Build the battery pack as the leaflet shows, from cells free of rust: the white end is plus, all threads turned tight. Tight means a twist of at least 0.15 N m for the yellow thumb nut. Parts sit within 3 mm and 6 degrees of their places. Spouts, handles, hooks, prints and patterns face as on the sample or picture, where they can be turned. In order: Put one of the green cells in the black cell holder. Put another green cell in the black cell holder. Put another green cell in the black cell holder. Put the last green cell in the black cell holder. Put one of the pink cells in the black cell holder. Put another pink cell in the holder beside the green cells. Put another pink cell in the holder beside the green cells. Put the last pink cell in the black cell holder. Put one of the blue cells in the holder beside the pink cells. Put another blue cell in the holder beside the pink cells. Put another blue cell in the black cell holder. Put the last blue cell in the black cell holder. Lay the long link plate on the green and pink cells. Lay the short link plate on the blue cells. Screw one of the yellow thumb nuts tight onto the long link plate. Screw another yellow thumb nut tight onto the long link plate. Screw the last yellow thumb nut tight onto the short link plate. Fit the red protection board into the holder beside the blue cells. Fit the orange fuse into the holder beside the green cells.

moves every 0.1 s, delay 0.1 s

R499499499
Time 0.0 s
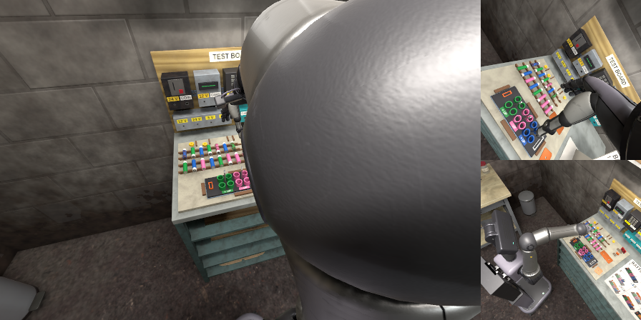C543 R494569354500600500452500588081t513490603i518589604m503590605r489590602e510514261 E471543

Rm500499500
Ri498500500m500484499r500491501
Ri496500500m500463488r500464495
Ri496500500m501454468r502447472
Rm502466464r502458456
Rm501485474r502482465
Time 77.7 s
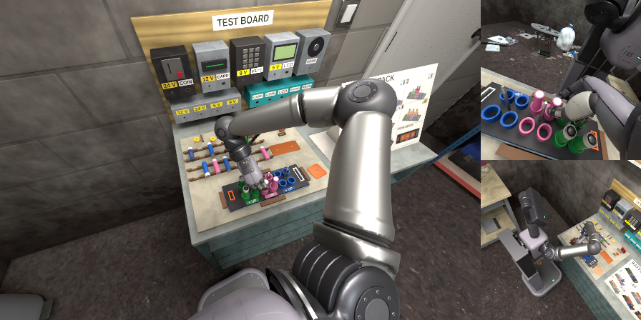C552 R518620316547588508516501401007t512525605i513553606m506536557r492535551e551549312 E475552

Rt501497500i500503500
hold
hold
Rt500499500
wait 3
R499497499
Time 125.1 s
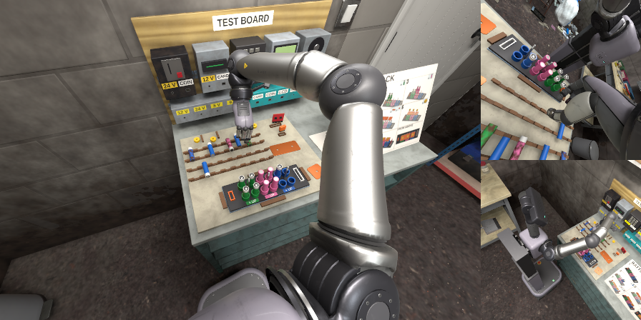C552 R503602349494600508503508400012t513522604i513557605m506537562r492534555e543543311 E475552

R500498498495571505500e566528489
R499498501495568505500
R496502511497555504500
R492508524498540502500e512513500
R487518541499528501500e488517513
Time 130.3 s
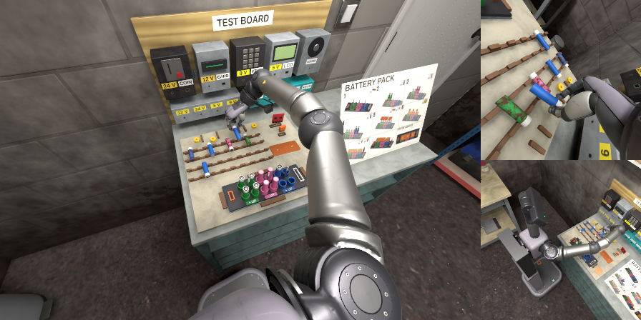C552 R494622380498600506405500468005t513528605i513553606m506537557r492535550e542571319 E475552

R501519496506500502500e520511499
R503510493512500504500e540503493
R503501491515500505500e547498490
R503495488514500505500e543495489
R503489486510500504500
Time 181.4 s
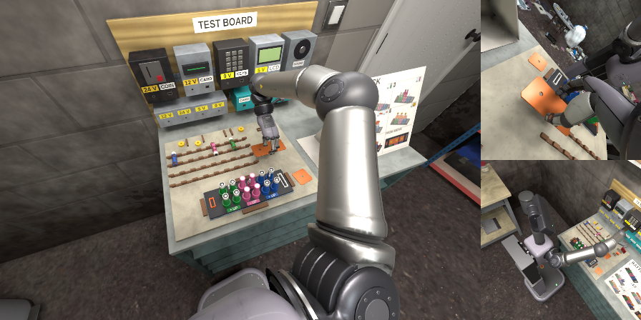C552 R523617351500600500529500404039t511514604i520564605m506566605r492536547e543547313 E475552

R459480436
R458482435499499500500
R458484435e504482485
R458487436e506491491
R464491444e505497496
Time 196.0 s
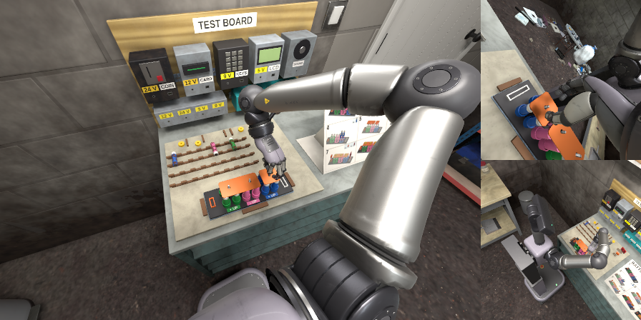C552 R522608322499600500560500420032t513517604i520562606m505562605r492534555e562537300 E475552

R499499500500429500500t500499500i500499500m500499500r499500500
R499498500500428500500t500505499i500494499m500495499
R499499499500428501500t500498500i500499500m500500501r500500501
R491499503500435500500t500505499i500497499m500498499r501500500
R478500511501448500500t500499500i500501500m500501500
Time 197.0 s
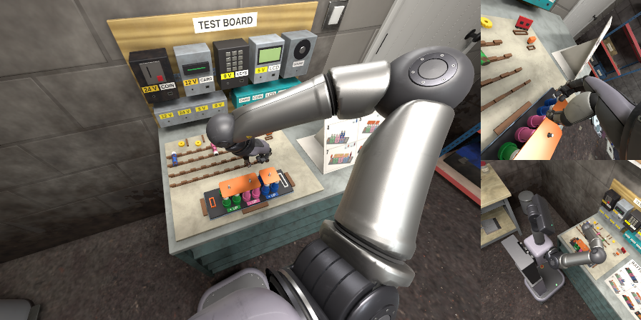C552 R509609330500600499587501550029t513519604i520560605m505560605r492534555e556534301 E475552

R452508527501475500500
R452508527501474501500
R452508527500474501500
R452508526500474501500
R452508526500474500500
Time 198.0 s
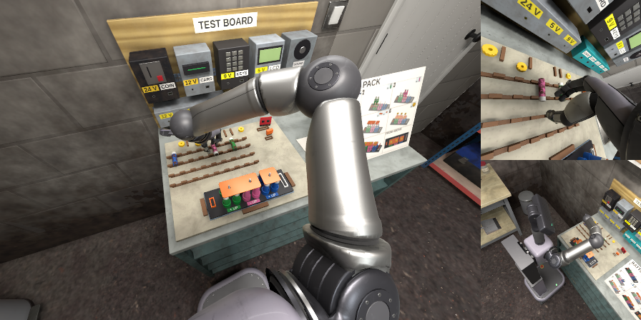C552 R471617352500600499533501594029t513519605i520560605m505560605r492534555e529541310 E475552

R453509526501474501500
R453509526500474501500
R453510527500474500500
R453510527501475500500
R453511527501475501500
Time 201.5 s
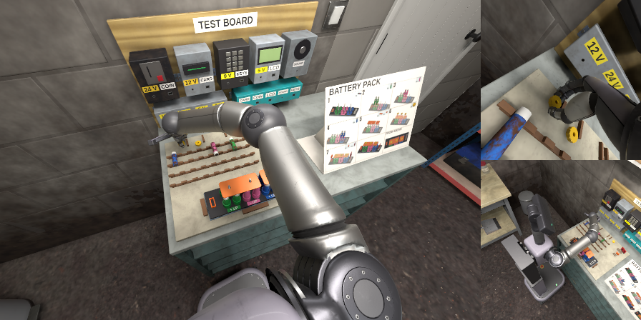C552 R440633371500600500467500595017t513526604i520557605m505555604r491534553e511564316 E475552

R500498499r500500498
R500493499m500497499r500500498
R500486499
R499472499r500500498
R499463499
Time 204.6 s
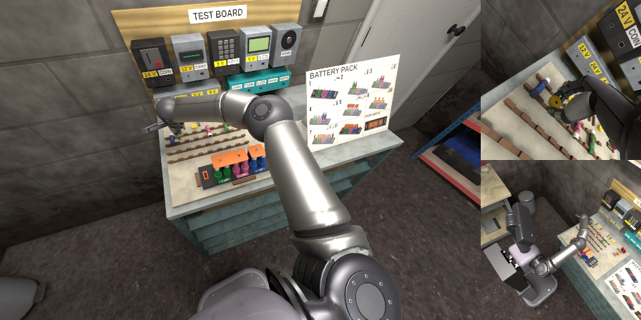C552 R440622371500600500467500594017t513525604i520556605m505554605r492536546e513558315 E475552

R535483473500484501500
R546480464500482501500
R552480458500481501500
R554481455499481501500
R555482454499481501500
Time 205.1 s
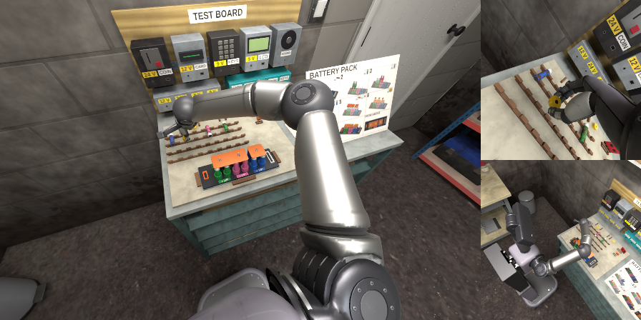C552 R454616360499600500448499585017t513525604i520556605m505554605r492536546e538549314 E475552

R556483454499481501500
R557484453499481501500
R555486454499481501500
R548489460498481501500
R538494468498482500500
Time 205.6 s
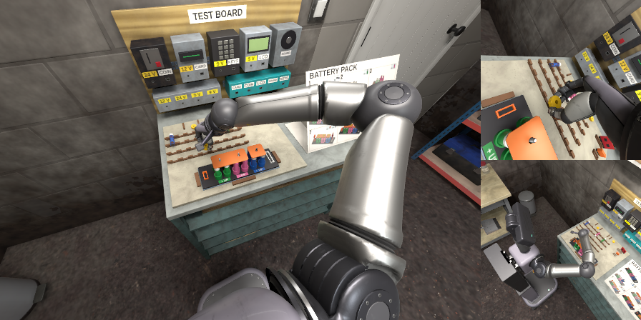C552 R474610345498600499430499572017t513525604i520556605m505554605r492536546e561549308 E475552

R524497479499486500500
hold
hold
hold
Rt501506499i500495499
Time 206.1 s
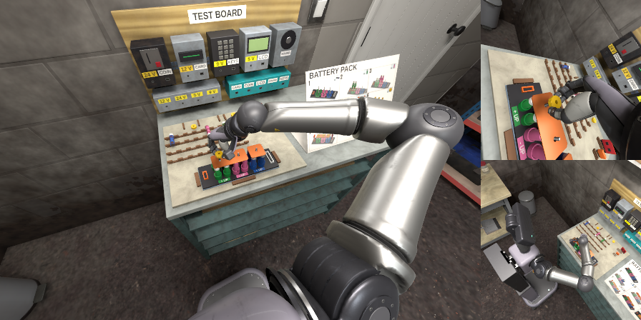C552 R483609337497600498419499559017t513525604i520556605m505554605r492536546e574554302 E475552

hold
hold
hold
hold
R498500500
hold
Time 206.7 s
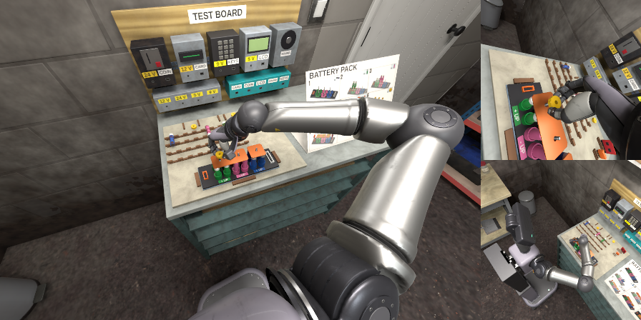C552 R484609337497600498419499559017t513525604i520556605m505554605r492536546e574554302 E475552

hold
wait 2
R499502500501500498500
R498506500502500497500
R498508500
R498509499
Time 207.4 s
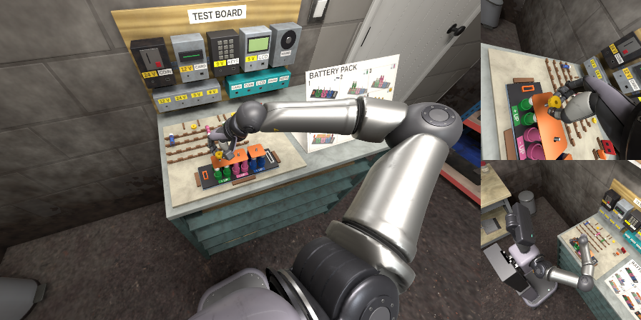C552 R483609337499600498419500559017t513525604i520556605m505554605r492536546e573554302 E475552

R498508499
R499507499
R499505499
hold
hold
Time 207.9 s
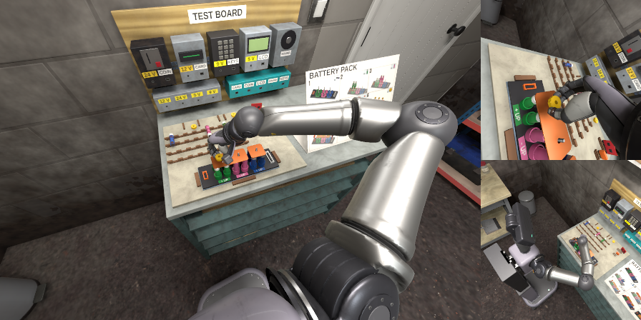C552 R483613337500600499419500559017t513525604i520556605m505554605r492536546e573554303 E475552

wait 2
R498499500t501504499i500498499m500499499
R496498500501500500500t500499500i500499500m500499500
R494497501t500498500i500502500m500502500
R492497501t500498500i500503500m500503500
R489498498t500498500m500504500
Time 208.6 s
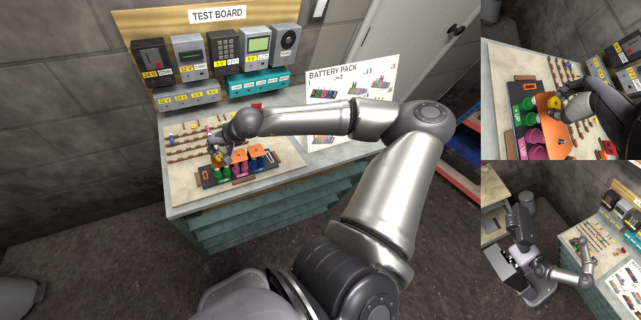C552 R482613337500600500419500559021t512522605i520556605m505554605r492536546e572554304 E475552

R486498496
R483499497
R481499500t503505499
R483499507t504508499
R487499513t503511498
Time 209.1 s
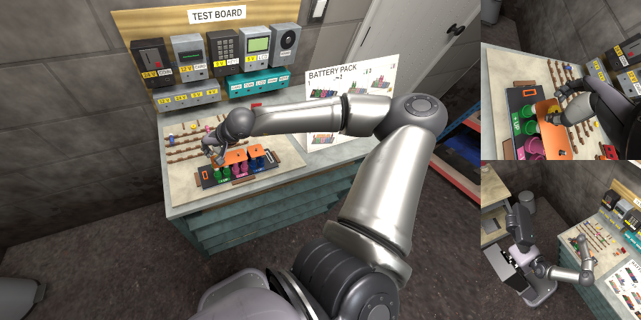C552 R477613337500600500419500559033t513512605i520559605m505558605r492536546e566551306 E475552

R495499517t500512498
R504500518t497511498
R512500514t494507499
R517500507t494502500
R516500498
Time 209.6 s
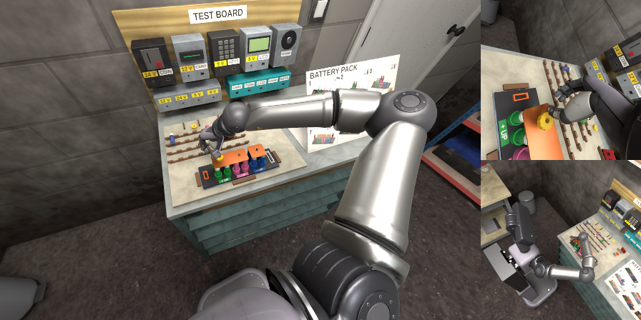C552 R477612342500600500419500559019t515527603i520559605m505558605r492536546e566551307 E475552

R513500491t497496501
R508500485t499494501
R504500483t500491502
R503501483t503489502
R504502485t506489502
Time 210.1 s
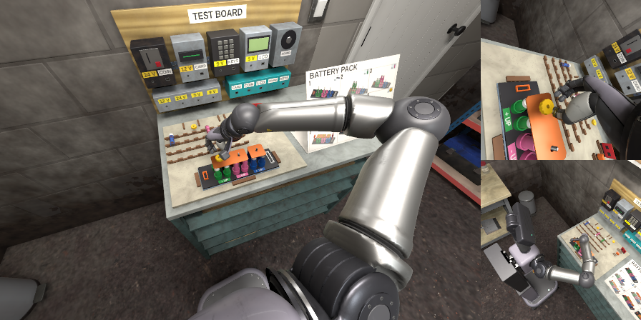C552 R481613340500600500419500559018t506528602i520559605m505558605r492536546e570553304 E475552

Rt509492502
Rt507496501
R501500498t502501500r500499504
Rm500501500
Rt499503499r500499504
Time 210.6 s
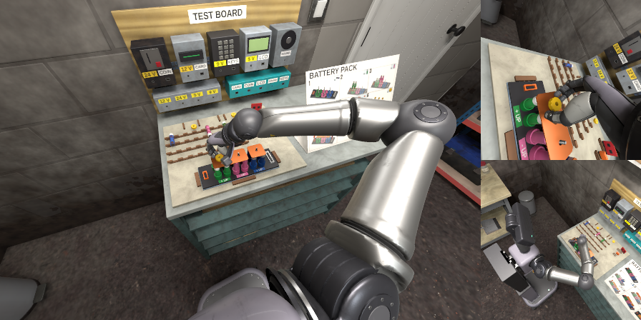C552 R482613337500600500419500559029t514517605i520559605m505558605r492535549e572554303 E475552

Rt499502500r500499505
hold
R498499500r500500503
R497498501r500500502
R495498502
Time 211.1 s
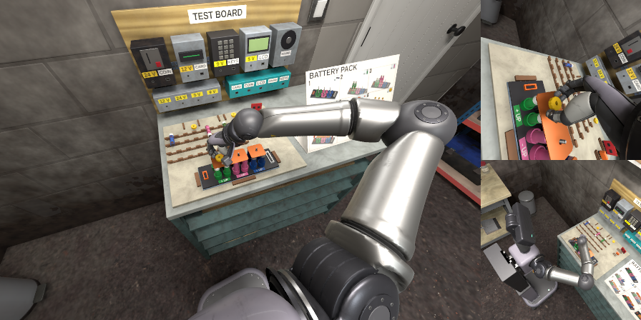C552 R483613337500600500419500559027t513519605i520559605m506559605r492534554e572554303 E475552

R493498502
R490498499e492499505
R487499496
R484499497
R482499501t501505499
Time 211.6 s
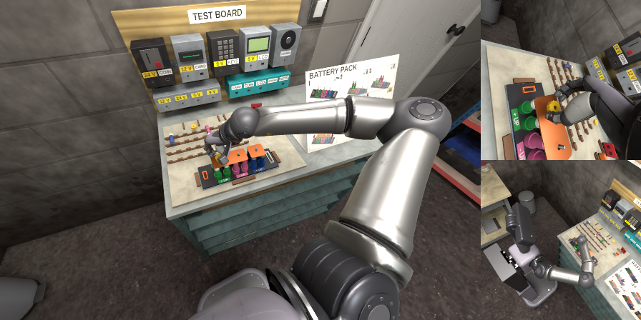C552 R479613337500600500419500559031t511515605i520559605m506559605r492534555e569553305 E475552

R483499507t502507499
R487499513t501510499
R495500517t499512498
R503500519t497512498
R511500515501500499500t494509498
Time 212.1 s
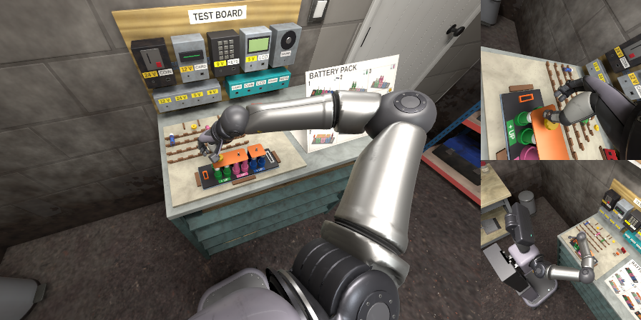C552 R475613339500600500419500559029t518517605i520559605m506559605r492534555e565551308 E475552

R517500509t491504499
R517500499t493499500
R514500491t496496501
R508499485t498494501
R502500483t500493502
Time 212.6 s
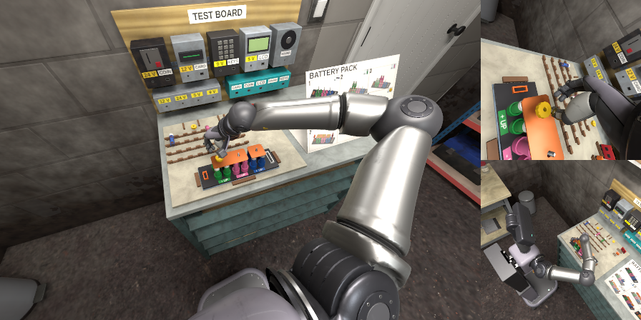C552 R480613342501600500419500559019t509527602i520559605m506559605r492534555e569553305 E475552

R495500483t503491502
R489500485t506492502
R484500490t509494502
R481500497t511499501
R482500506t510504501
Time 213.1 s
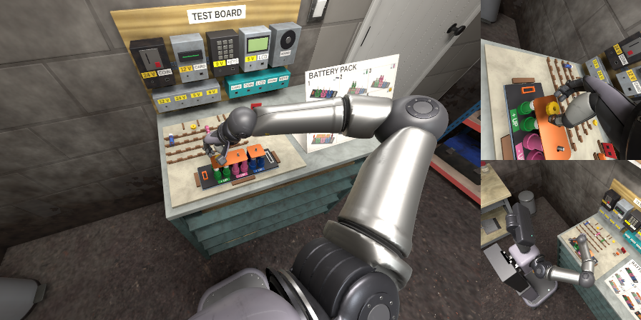C552 R478613337501600501419500559034t508512605i520559605m506559605r492534555e567552306 E475552

R486499513t508508500
R494499516t504510499
R502499517t500512499
R510500514t497510499
R516500509t492509499
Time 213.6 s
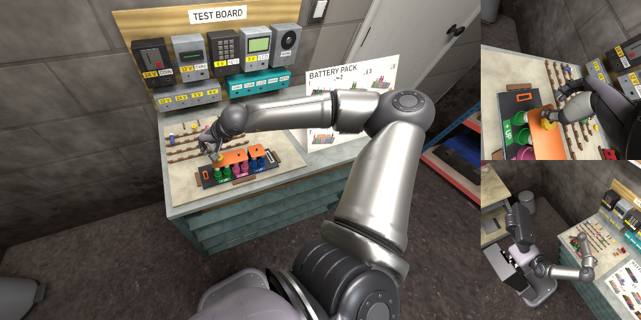C552 R476613340501600500419501559031t523516605i520559605m506559605r492534555e565551308 E475552

R518500502t489504499
R516500494t487497500
R511500486t488491501
R505500482t490485503
R497500481t495483504
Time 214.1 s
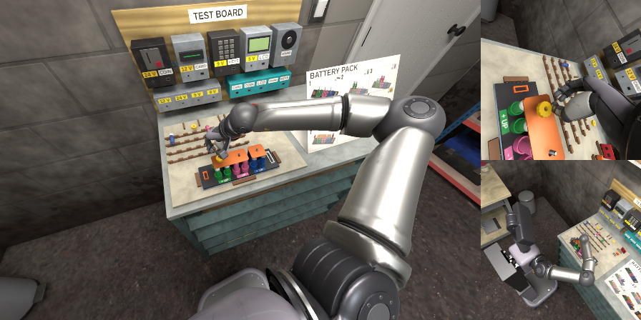C552 R481613341500600501419500559012t512534601i520559605m506559605r492534555e570553305 E475552

R490501484t501482504
R484501490t506484503
R481502497t510490502
R483500505t511497501
R487500512t510504501
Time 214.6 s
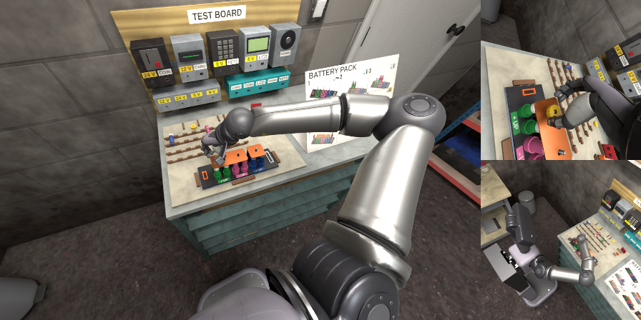C552 R478613337501600501419500559037t505509604i520559605m506559605r492534555e567552306 E475552

R495500516t508510501
R501500517t504515500
R509500515t500519500
R514500511t495521499
R515501504t491522498
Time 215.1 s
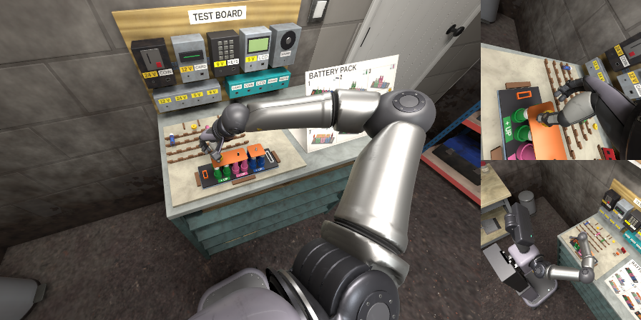C552 R477613342501600500419501559039t526507605i520559605m506559605r492534555e566552308 E475552

R513501498t488521497
R509502493t485519497
R504501490t486518497
R502501490t489517496
R502500492t492515496
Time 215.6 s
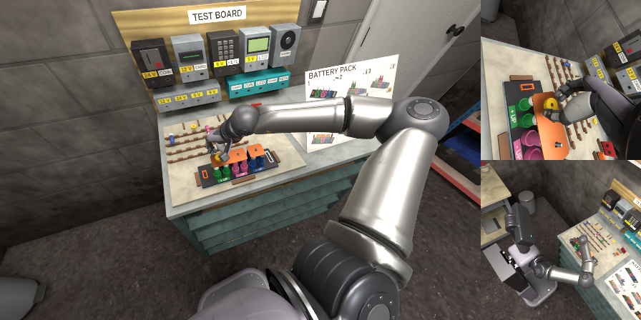C552 R481613339501600500419501559027t516519605i520559605m506559605r492534555e570553305 E475552

R502500495
Rt497509497
Rt499506498
Rt500503499
Rt501501500
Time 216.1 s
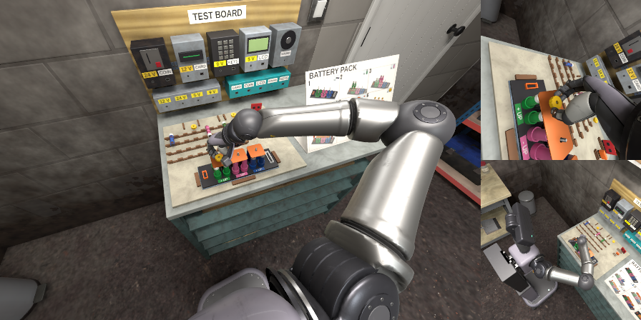C552 R483613337501600500419500559019t508527603i520559605m506559605r492534555e572554304 E475552

Rt502500500
R499498500t502499501
R499495500t502498501
R499492499t502498501
R499489499t502497500
R499488499t501496500
R499490499
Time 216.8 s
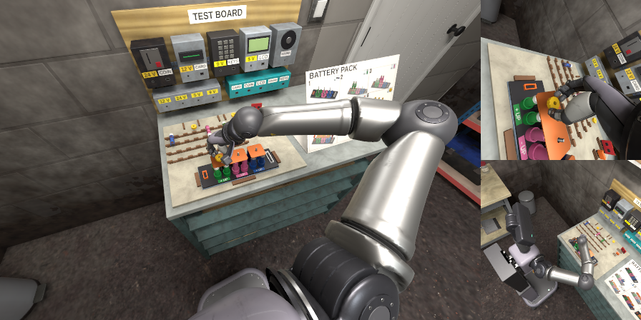C552 R483612337501600500419500559023t512523604i520559605m506559605r492534555e572553303 E475552

hold
hold
hold
hold
R499503500
R499507500
